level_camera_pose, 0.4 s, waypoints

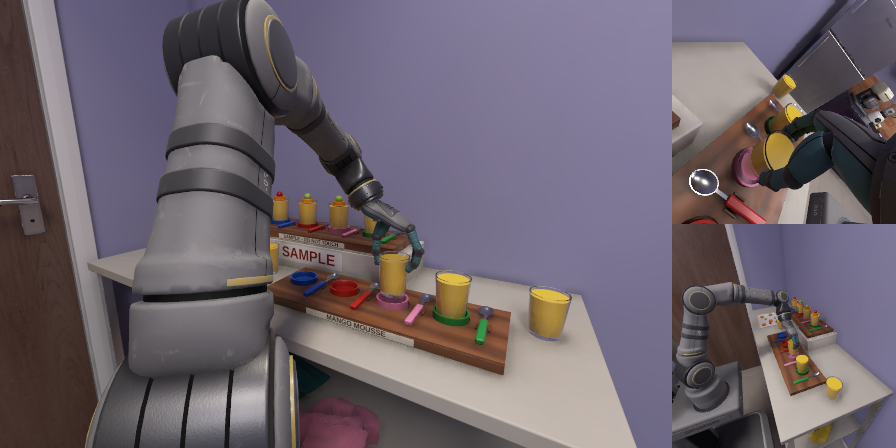R 104 185 530, 0 100 0, 85 0 -52, 47, tips 13 8 105, 20 68 106, 6 68 105. Base. Camera 283, 0 21 98, 100 0 0
R526546383500600500585500448047t500500500i500500500m500500500 B500500500

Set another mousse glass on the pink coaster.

R526550382500600500585500447033t501517498i499492499m500492498
